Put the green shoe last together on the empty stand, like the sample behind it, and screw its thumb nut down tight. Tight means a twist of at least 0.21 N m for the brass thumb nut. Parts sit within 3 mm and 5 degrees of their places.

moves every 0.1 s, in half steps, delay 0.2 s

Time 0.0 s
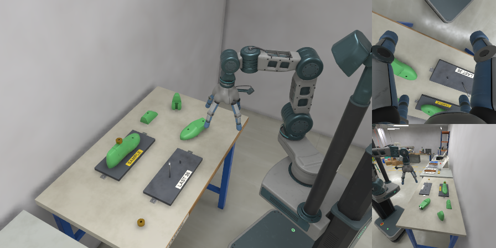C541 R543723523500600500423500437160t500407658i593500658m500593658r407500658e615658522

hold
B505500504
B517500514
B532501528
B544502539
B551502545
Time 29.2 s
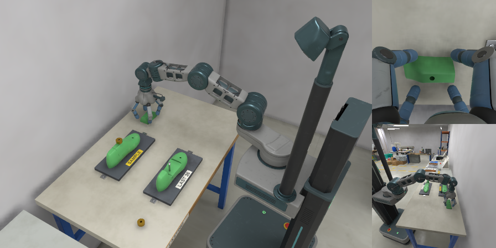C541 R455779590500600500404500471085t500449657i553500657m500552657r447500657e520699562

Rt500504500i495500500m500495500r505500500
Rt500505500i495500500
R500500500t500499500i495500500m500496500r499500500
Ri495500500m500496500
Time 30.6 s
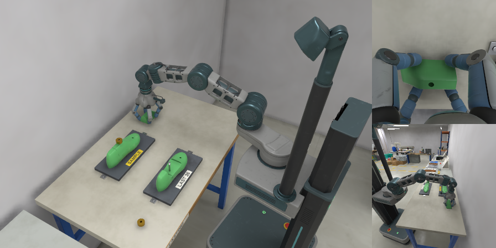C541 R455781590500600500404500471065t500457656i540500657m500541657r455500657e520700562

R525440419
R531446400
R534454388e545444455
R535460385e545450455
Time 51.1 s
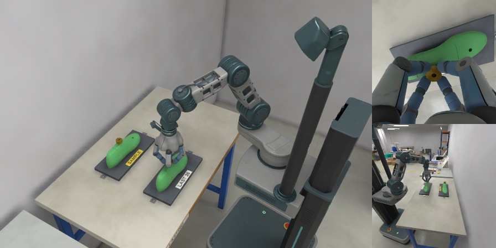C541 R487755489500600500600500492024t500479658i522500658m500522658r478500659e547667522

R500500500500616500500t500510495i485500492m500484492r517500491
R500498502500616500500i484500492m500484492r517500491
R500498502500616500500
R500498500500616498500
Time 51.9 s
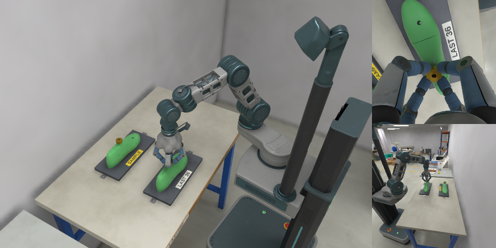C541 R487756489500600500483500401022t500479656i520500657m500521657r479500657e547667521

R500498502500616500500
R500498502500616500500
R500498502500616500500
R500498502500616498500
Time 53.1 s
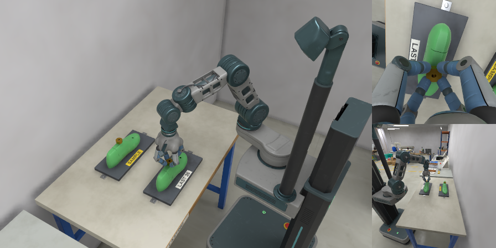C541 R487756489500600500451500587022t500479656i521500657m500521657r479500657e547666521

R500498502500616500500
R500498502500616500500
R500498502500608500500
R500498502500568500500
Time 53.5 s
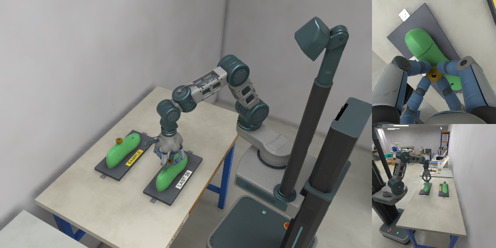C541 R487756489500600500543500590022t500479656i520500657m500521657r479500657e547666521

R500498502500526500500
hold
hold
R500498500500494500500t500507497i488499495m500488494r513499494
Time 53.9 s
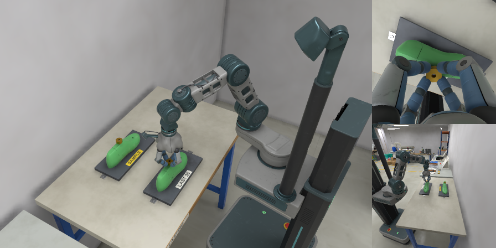C541 R487756489500600500576500565022t500479656i520500657m500521657r479500657e547666521

R500498500500484500500t500502499i496500498m500496498r504500498
R500498502500444500500t500499500i501500500m500501500r499500500
R500498502500404500500t500497500i503500500m500503500r497500500
R502500500500386500500t500495500i505500500m500505500r495500500
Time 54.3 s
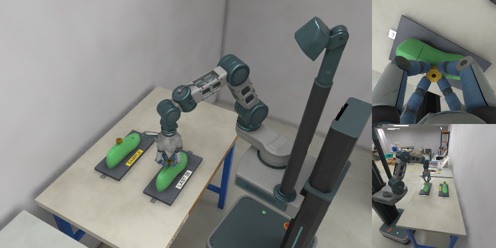C541 R487756489500600500570500572024t500479656i521500657m500521657r478500657e547666521

R502500500500382500500t500493500i507500500m500507500r494500500
R500500500500382500500t500493500r494500500
R500500500500382500500t500497500r497500500
R500500500500382500500t500500501e502508504
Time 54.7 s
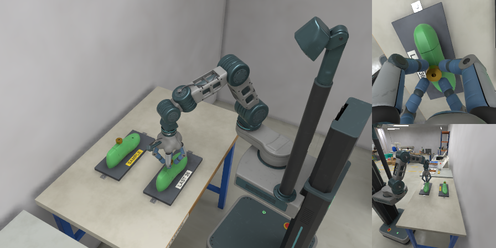C541 R487756489500600500494500600036t500472657i527500657m500527657r473500657e547666521

R500500500500382500500
R500500500498382500500
R500500498498382500500
R500500500500382500500
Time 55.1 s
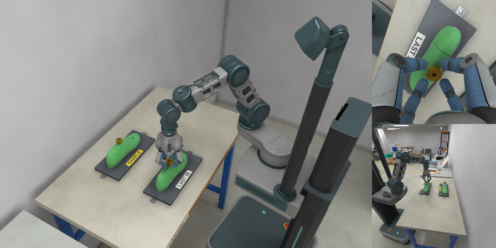C541 R487756489500600500427500568040t500471657i529500657m500529657r470500657e547667521

R500498500500382500500
R500498500500382500500
R500500500500382500500
R500500500500382502500
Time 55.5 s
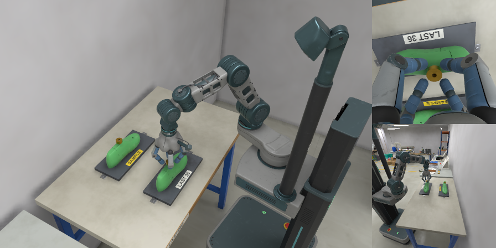C541 R487756489500600500401500488039t500471658i529500657m500529657r470500657e547667521

R500500500500382502500
R500500500500382500500
R500500500500382500500e500506502
R500500500500382500500
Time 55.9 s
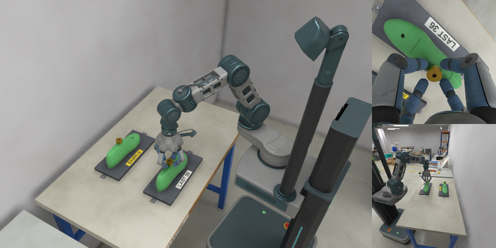C541 R487756489500600500455500411039t500471658i529500657m500529657r470500657e547667521

R502500502500382500500
R500500500500382500500
R500500500500382502500
R500500500500382502500
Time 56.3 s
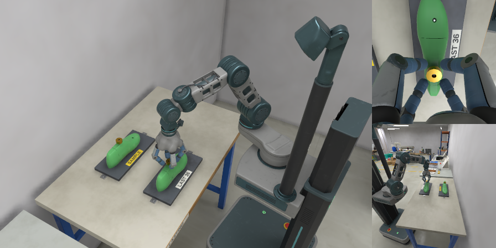C541 R487756489500600499529499404039t500471658i529500657m500529657r470500657e547668522

R500500500500382500500
R500500500500384500500
R500498500500390502500
R502498500500430502500
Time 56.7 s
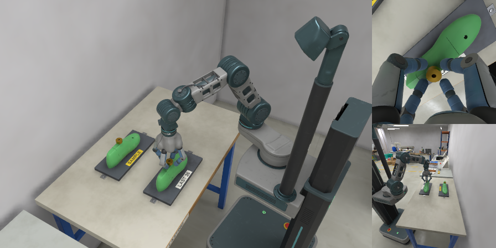C541 R487756489501600500596499470039t500471658i529500657m500529657r470500657e547668522

R500500500500474500500
hold
hold
hold
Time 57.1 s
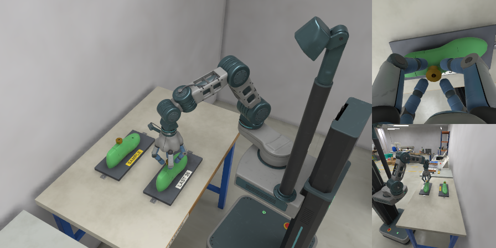C541 R487756489500600500599500512039t500471658i529500657m500529657r470500657e547667522

hold
R502500500
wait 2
R500500500
hold
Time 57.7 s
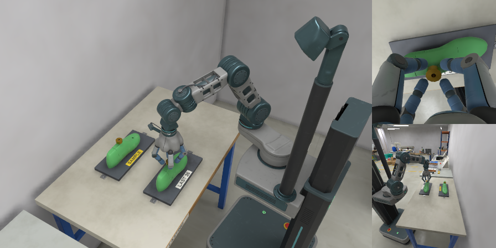C541 R487756489500600500599500512039t500471658i529500657m500529657r470500657e547667522

hold
R500500500500502500500t500512500i489500500m500489500r511500500
R500500500500504500500e500510502
R500500500500508500500t500511499i489500500m500489500r512500500e504508504
R502500500500520500500t500500499i501500500m500498500r505500500
R502500500500556500500t500507497i494500497m500494497r506500497
R500500500500594500500t500511495i487500493m500487493r512500493
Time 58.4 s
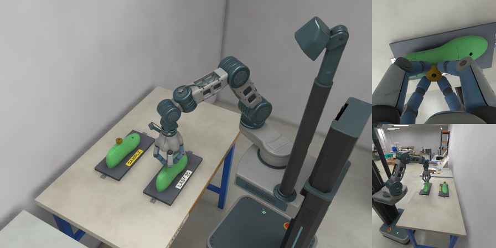C541 R487756488500600500600500507024t500479659i522500658m500522658r478500659e547669522

R500500502500614500500t500515493i480500490m500482490r518500490
R502500500500618498500
R502500500500618498500i482500491r517500491
R502500500500618500500
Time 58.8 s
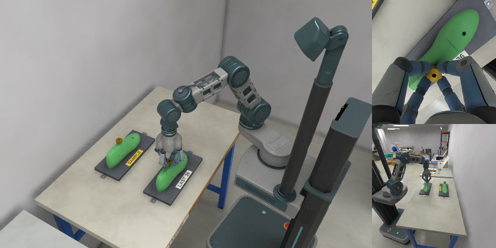C541 R487756488500600500582500442022t500480658i521500657m500521657r479500657e547668522

R502498500500616500500
R502498500500616498500
R502498500500618498500
R502498500500618500500e498506500
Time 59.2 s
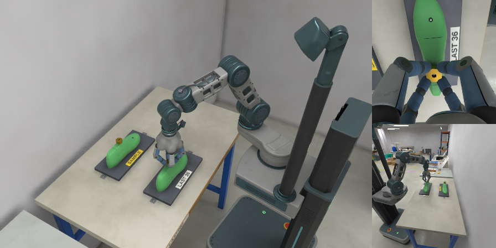C541 R487756489500600500510500400022t500480658i521500657m500521657r479500657e547667521

R502498500500618500500
R500498500500618500500
R500500500500616498500
R500498500500616500500
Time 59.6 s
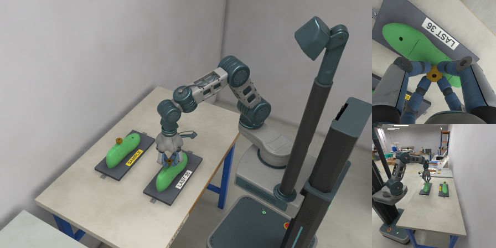C541 R487756489500600500438500421022t500480658i521500657m500521657r479500657e547668522

R500498500500618500500
R500498500500618500500
R500498500500618500500
R500498500500618500500
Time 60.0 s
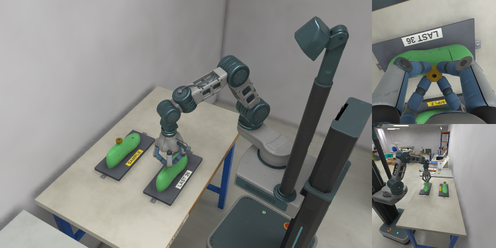C541 R487756489500600500400500507022t500480658i521500657m500521657r480500657e547667521

R500498500500618502500
R500498500500616502500e502504502
R500498500500616500500
R500498500498618500500
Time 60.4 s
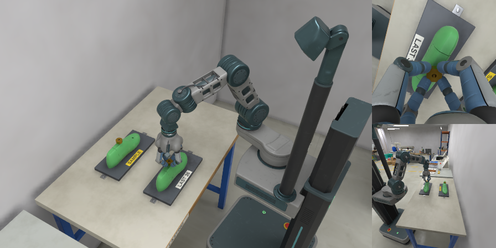C541 R487756488500600500432500573022t500480658i521500657m500521657r480500657e547666521

R500500500500618500500
R500498500500618500500
R500498500500618500500
R500498502500610500500
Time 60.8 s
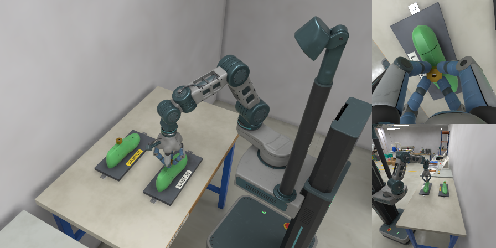C541 R487756488500600500522500598022t500480658i521500657m500521657r480500657e547667521

R500498502500568500500
R502498500500526500500
hold
hold
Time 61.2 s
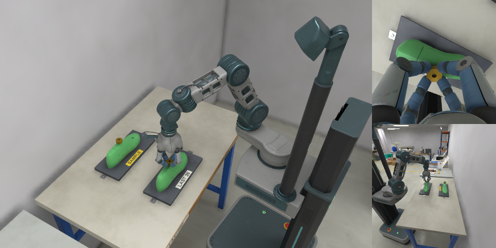C541 R487756488500600500574500567022t500480658i521500657m500521657r480500657e547666521

R500498500500494500500t500510496i487500494m501487494r513500494
R500498502500484500500t500503499i495500498m500495498r504500498
R502498502500446500500t500499500i501500500m500501500r499500500
R502500500500404500500t500497500i503500500m500503500r497500500
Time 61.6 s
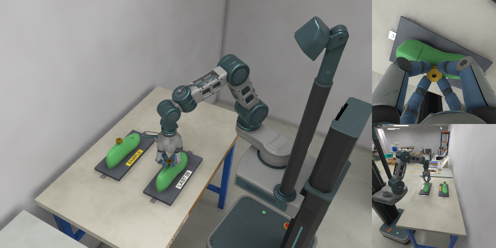C541 R487756488500600500575500566022t500480658i521500657m500521657r480500657e547666521

R500500500500384500500t500495500i505500500m500505500r495500500
R500500500500380500500t500491499i509500500m500509500r491500500
R500500500500380500500t500493499m500507500r494500500
R500500500500380500500t500496499i503500500m500503500e502508504
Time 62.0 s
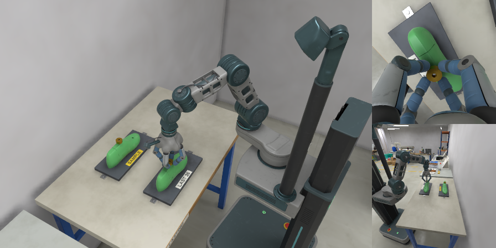C541 R487756488500600500525500597029t500476658i524500657m500524657r477500657e547666521

R500500502500380500500
R500500502500380500500t500501500
R500500498500380500500
R500500498500380500500
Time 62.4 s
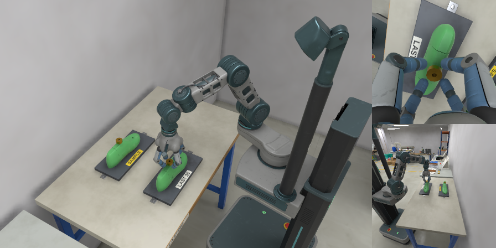C541 R487756489500600500433500574041t500470657i530500657m500530657r471500658e547667521

R500498500500380500500
R500500500500380500500
R500500500500380500500
R500500500500380500500
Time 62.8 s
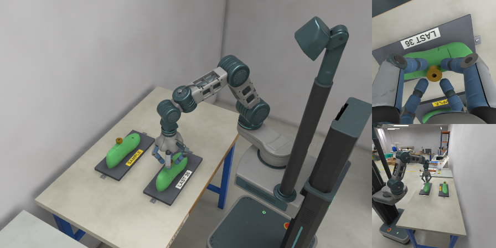C541 R487756489500600500400500495040t500471657i529500657m500529657r471500658e547667521

R500500500500380500500
R500500500500380500500e504506504
R500500500500380500500
R500498502500380500500
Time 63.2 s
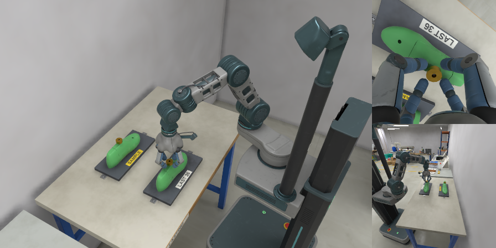C541 R487756488500600500441500419040t500471657i529500657m500529657r471500658e547667521

R500500500500380500500
R502500498500380500500
R502500500500380500500
R500500500500380500500
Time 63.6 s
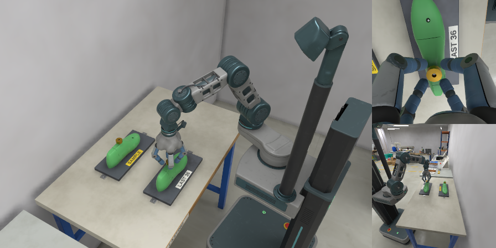C541 R487756489500600500514500401040t500471657i529500657m500529657r471500658e547668522

R500500500500380502500
R500500500500380502500
R500500500500380500500
R500500500500388500500e500508502
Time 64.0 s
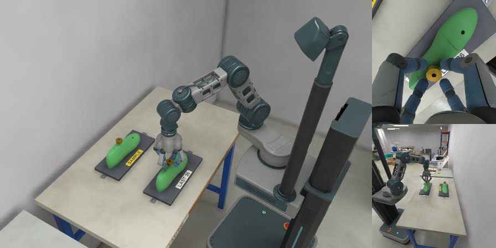C541 R487756488500600500591500458040t500471657i529500657m500529657r471500658e547668521

R500500500500430500500
R502498502500474500500
hold
hold
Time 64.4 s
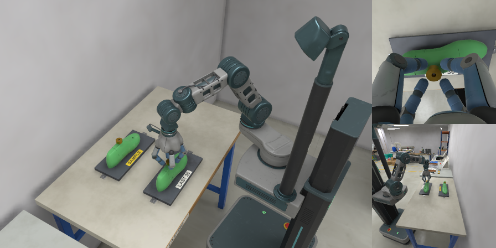C541 R487756488500600500598500521040t500471657i529500657m500529657r471500658e547669522

R500500502500504502500t500505500i494500500m500494500r506500500
R500500500500506500500t500511500i488500500m500488500r512500500
R500500500500508500500t500511500i488500500m500488500r512500500
R500500500500520500500t500501500i497500499m500497499r503500499
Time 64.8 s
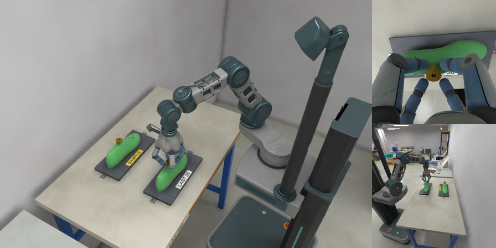C541 R487756489500600500598500521035t500473657i527500657m500527657r473500658e547669522

R500500500500558500500t500503497i493500496m500494496r507500496
R500502500500596500500t500508495i486500492m500487492r513500492
R500500500500614500500t500511494i483500491m500484491r517500491
R500498500500620500500r515500492
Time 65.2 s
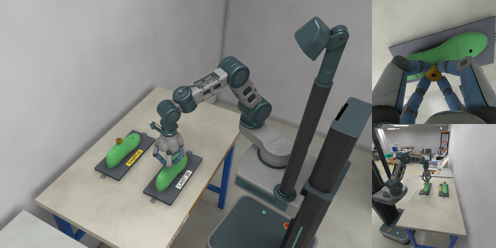C541 R487756488500600500600500491025t500478657i522500657m500521657r479500657e547668522

R500498500500620500500t500509496m500486493
R500498500500620500500
R500498502500620500500
R500498502500620500500
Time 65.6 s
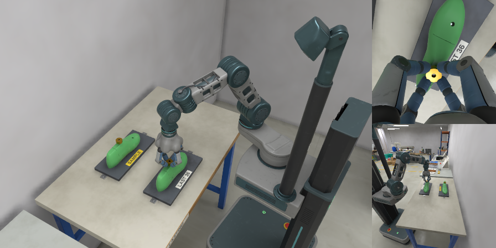C541 R487756488500600500557500418023t500479656i521500657m500520656r479500657e547668521

R500498500500620500500e502504502
R500498500500620500500
R502498502500620500500
R502498502500618498500
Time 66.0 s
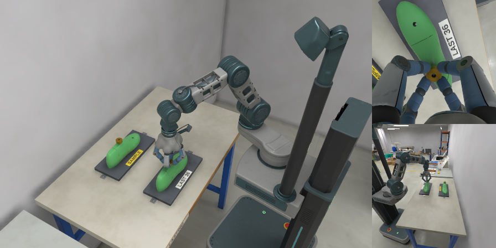C541 R487756488500600500473500404023t500479656i521500657m500520656r479500657e547668521

R502498500500618498500
R502498500500620500500
R502498500500620500500
R502498500500620500500
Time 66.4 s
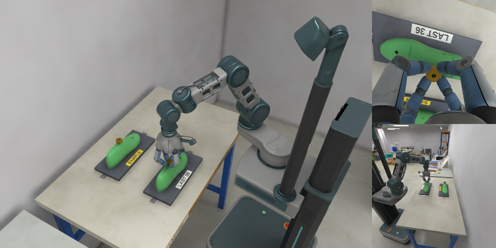C541 R487756488500600500409500460023t500479656i521500657m500520656r479500657e547667521

R502498500500620500500
R502498500500620500500e502506504
R502498500500618500500
R502498500500618500500
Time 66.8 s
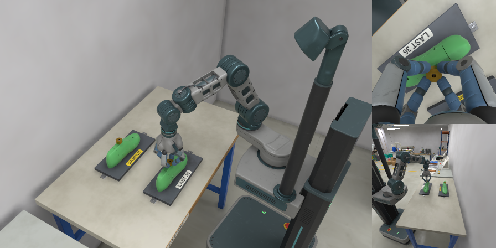C541 R487756489500600500411500545023t500479656i521500657m500520656r479500657e547666521

R502498500500620500500
R502498500500620500500
R502498500500620500500
R500498500500620500500
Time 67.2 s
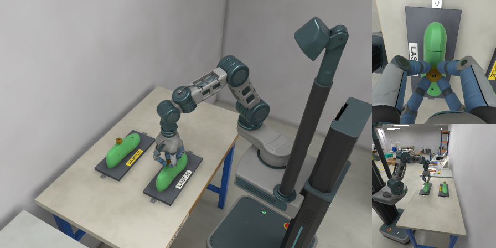C541 R487757489500600500467500594023t500479656i521500657m500520656r479500657e547667521

R500498500500620502500
R500498500500610500500
R500498500500570500500
R500498500500526500500
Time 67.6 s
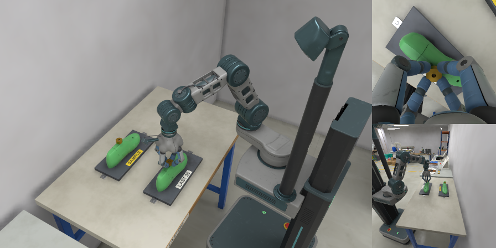C541 R487757489500600500561500580023t500479656i521500657m500520656r479500657e547666521

hold
R500498500500500500500
hold
Rt500506497i488499494m500490495r511499494
R500498500500496500500t500502499i496500498m500496498r504500498
R500498500500484500500t500499500i501500500m500501500r499500500
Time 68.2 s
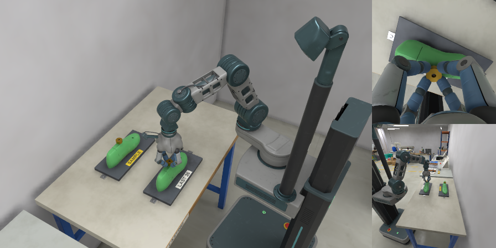C541 R487757489500600500576500565023t500479656i521500657m500520656r479500657e546666521

R500498500500444500500t500497500i503500500m500503500r497500500
R500498500500404500500t500495500i505500500m500505500r495500500
R500500500500384500500
R500500500500378500500t500498500
